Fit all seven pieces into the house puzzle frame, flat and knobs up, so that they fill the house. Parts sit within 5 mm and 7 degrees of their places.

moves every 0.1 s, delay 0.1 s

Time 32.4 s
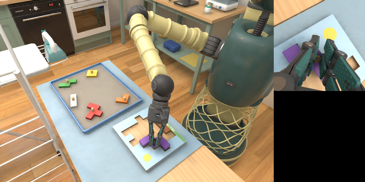C542 R521667359489586451402500522013e502594503

R500505500
R501504500
R501504499
R501504498
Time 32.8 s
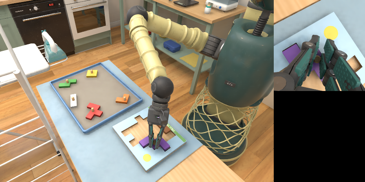C542 R521669359489586451402500522013e502595502

R501504498
R501502499
hold
hold
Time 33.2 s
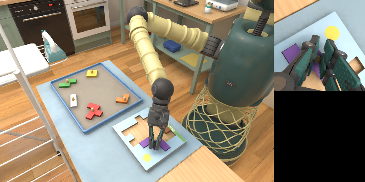C542 R521670358489586450402500522013e502595502

R500501500500500500513
hold
hold
hold
hold
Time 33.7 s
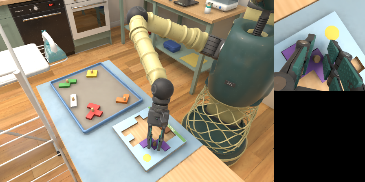C542 R521670358489586450402500522026e502595502

hold
R500490500
R499479504500501500514
R491473518500507500500
R482476532500513500500
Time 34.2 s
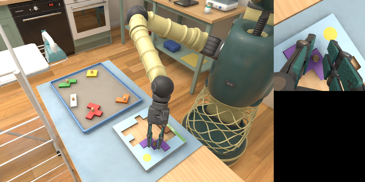C542 R520665360488586451403500523037e503592506

R477482540500516500500
R476489543500517500500
R476494545501518500500
R475497546501519500500e499500536
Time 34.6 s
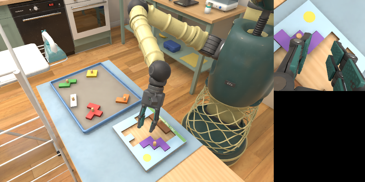C542 R512658375478586454410501543040e503589519

R475498545501519500500
R474500545501519500500
R475500545501519500500
R475501546501519500500
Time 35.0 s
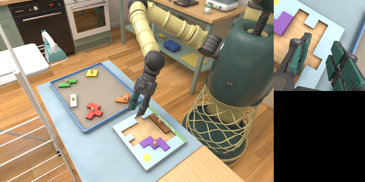C542 R501657396467586462426501567040e503589535

R475502546501519500500
R475503545501518500500
R477506542501517500500
R480508537501514500500e500514524
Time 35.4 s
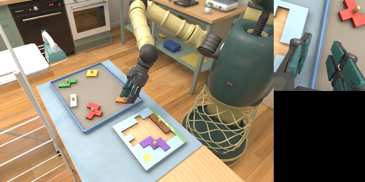C542 R490658416458586472447501585040e504593551

R486510525502509500500e498514516
R493511513e498509508
R498507505501502501500e499503503
R500502501
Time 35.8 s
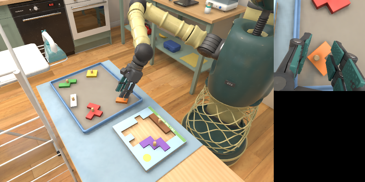C542 R484662428455587479459501591040e504599559

R500500500500500500500
hold
hold
hold
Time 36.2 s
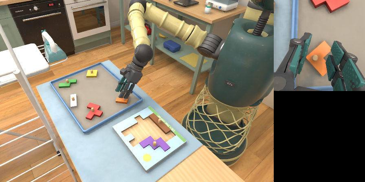C542 R484663428455587480460500592040e504599559

hold
R501506499500500500488
R501512499
R501514499501500500500
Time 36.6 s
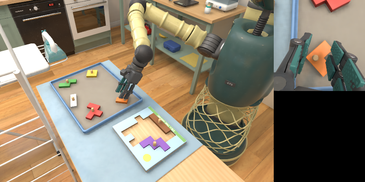C542 R484665428455587480460500591033e504599559

R500512499
R501510499
R501509500
hold
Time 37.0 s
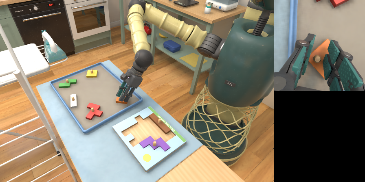C542 R484670428455587480460500592028e503600557

R500501500
R500500500500499500472
hold
hold
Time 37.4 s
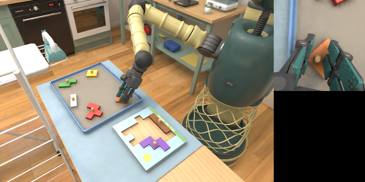C542 R484671428455587480459500591023e502601558

hold
hold
hold
R501490499
R501479498
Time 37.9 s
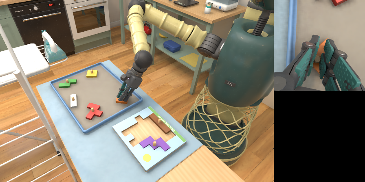C542 R484671428455587480459500591012e502601558

R505470489500496500500
R509467478500491501500
R512474467500488501500
R515482459500485500500
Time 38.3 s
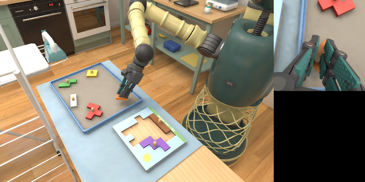C542 R486659423456587477453499588012e504596555

R516490456500483500500
R517494455499483500500
R517497455499483500500
R517499454499482500500e497499467
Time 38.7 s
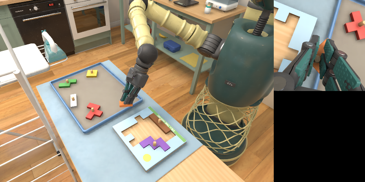C542 R492654404462587468434499575012e504589542

R517502454499483500500e497502466
R517504454499483500500e498503465
R517506455499483500500e498504465
R517509457499483500500e498506465
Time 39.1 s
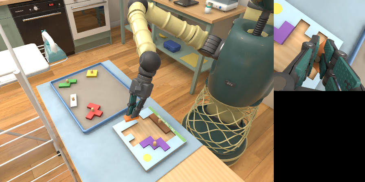C542 R499654384472587459416499555012e503589526

R514516464499487500500e497509470
R509522474499491500500
R505521486
R502516496
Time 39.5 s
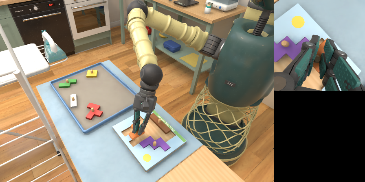C542 R505661368481587454407499537012e502592512

R501509500
hold
hold
hold
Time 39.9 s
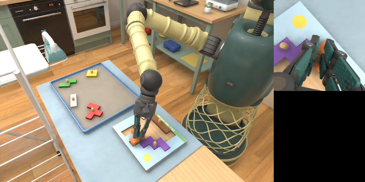C542 R505665366481586453407499536012e502593511

hold
R500500500501500500500
R500501501
R500502501501499499500
R500503501
R500505500
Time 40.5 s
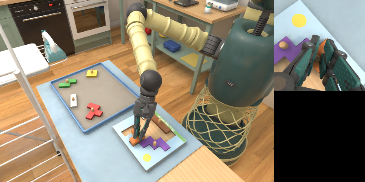C542 R505666367482587454407500536012e501594511

R501505500
R501504500
R501504500
R500505499
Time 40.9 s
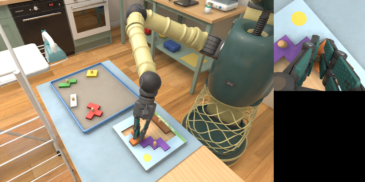C542 R505668367482587454407500536012e501594510

R499505498
R499504499
R500503499
hold
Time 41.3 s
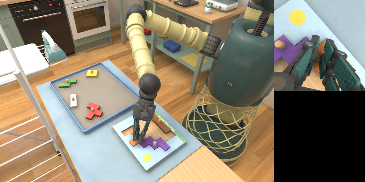C542 R505670366482587455407500536012e501595510

hold
R500500500500500500513
hold
hold
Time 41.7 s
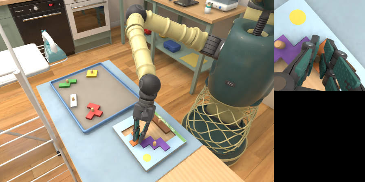C542 R505670366482587455407500536019e501595509

hold
hold
hold
R500490500
R497480502500501501514
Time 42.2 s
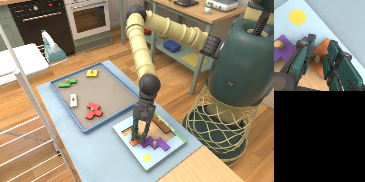C542 R505670366482587455407500536026e501595509

R486474511500506501500
R473476519500511500500
R465482523499515500500
R463490524500517500500
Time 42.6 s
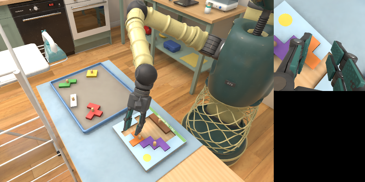C542 R496660372477587456412500547040e502592515

R464493524500518501500
R463496525500519501500
R463496525500519501500e500501514
R463498525500518501500
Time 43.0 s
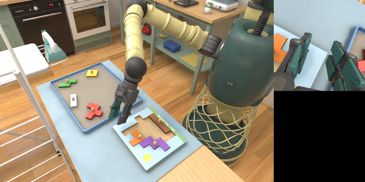C542 R480657384465587464428500569040e502590523

R463499525500518501500
R463499525500518501500
R464499524500518501500
R463500525500519501500
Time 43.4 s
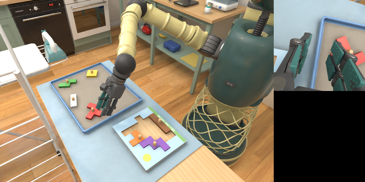C542 R464657395456586474449500586040e502591528

R463500525500519501500
R463499525500518501500
R464499525500518501500
R464500525500519501500
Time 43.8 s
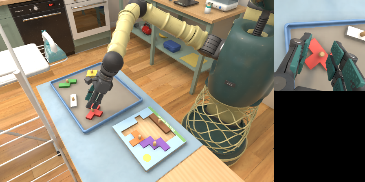C542 R447657407450586487475500597039e502591530

R464501525501519501500
R464501524501518502500
R464501525500518502500
R464502525500518501500
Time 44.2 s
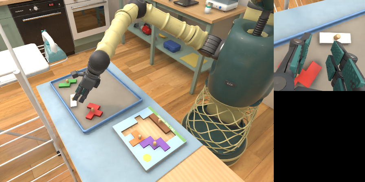C542 R431657418448585501503500600039e502591530

R465505524501516501500
R469507521501512501500
R479508514500507501500
R490509507500503501500
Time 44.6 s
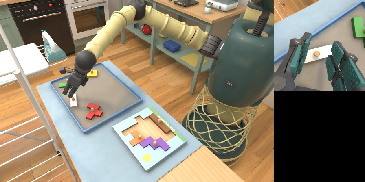C542 R416659428449585513524500597040e501594527

R497507502
hold
hold
hold
hold
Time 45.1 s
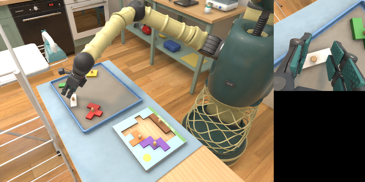C542 R415662430448585513525500597040e500595527

R501506499500500500488
R501512498
R501515498e496508499
R501514499
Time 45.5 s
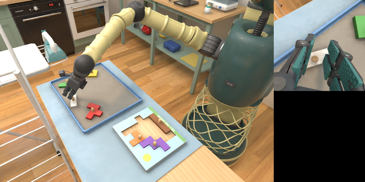C542 R415666429448585514525500597028e500596526

R501512500
R501509499
hold
hold
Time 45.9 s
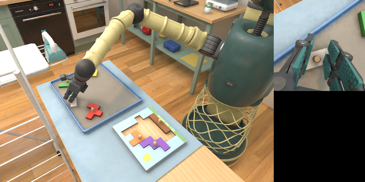C542 R415670429448585514525500597027e499598526

R500500500500500499472
hold
hold
hold
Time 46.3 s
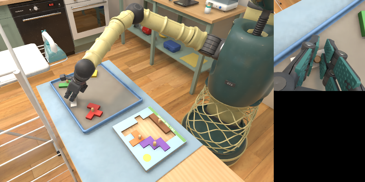C542 R415670429449585514525500597013e499599526

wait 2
R501490499
R503478498500498500500
R514469493500492501500
R525468486500486501500
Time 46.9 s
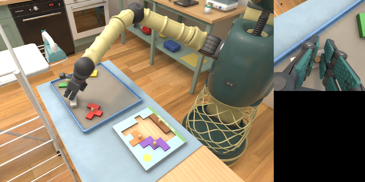C542 R415666428449585513524500597013e499597527

R533474481500479500500
R537484478500474499500
R538491477500473499500
R539494476500473500500
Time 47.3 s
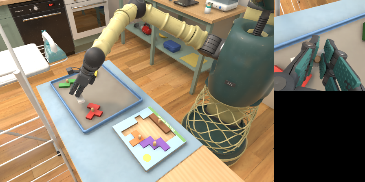C542 R429655421447585497494500600013e501593534

R540495476500472500500
R540497477500472499500
R539499477500472499500
R540500476500472499500
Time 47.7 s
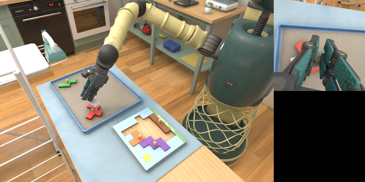C542 R446653410452585476454499589013e502594540

R540500476499472499500
R541500477499472499500
R540501477500472499500e495511499
R540502476500473500500e495511495
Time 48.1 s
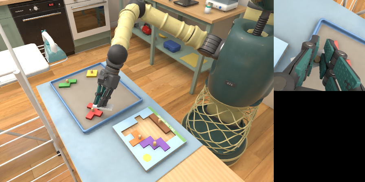C542 R463653400466585459422499562013e501596542

R540503476500473500500
R541504477500472499500
R541506477500472499500
R539509478500473499500
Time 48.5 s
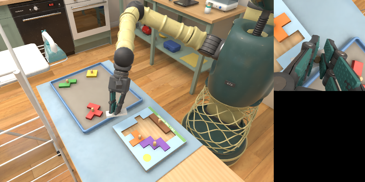C542 R481654389486585449403499525013e499600538

R535515480499478499500
R530520483499485499500
R518521490500492499500
R506518496
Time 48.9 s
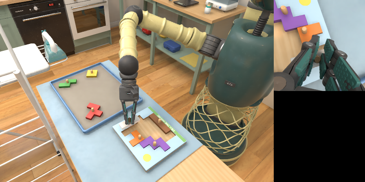C542 R496660380503585447400499493013e497604531

R500510500
hold
hold
hold
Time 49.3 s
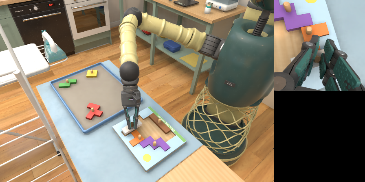C542 R497665379505585447400500491013e496606530

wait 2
R500500500
R500501500
R500503500
R500504500
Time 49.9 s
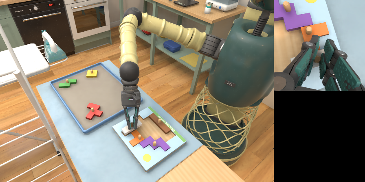C542 R497666379505585447400500491013e496606530

R501504500
R501504500
R500504500
R500504499
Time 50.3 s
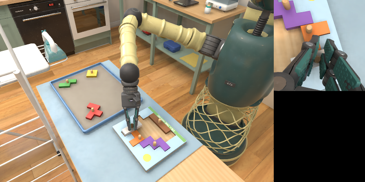C542 R497668380505585447400500491013e496606530

R499504499
R499504499
R499504500
R500503500
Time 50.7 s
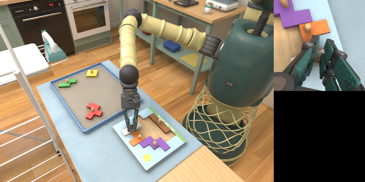C542 R496670379505585447400500491013e495607529

hold
hold
R500500500501500500513
hold
hold
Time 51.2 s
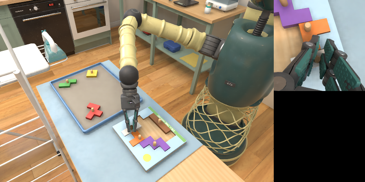C542 R496670379505585448400500491017e495607529

R501500500
hold
hold
R500489500
R497479503500501500514
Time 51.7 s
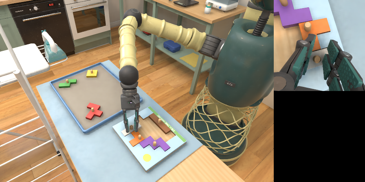C542 R496670379505585448400500491026e495607529

R485474513500507500500
R471476525500514500500
R463482532500520500500
R460489534500524500500
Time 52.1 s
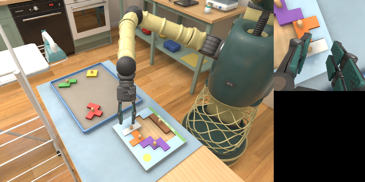C542 R489661385499585448400500502040e497604535

R459494534500525501500e504499528
R458496534500526501500e503502525
R458498535500526500500e504500521
R459499535501526500500e504499518
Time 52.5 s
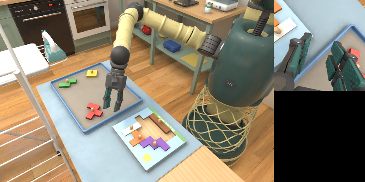C542 R471657401480585451408500538040e499604548

R459499535501526501500
R458499535500526501500
R458500535500526500500
R459500535501526500500
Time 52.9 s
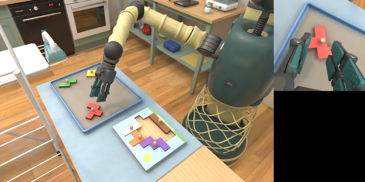C542 R453657417463585462429501571040e501604556

R459499535501527501500
R458499536501527501500
R458500536501526500500
R459500536501526500500
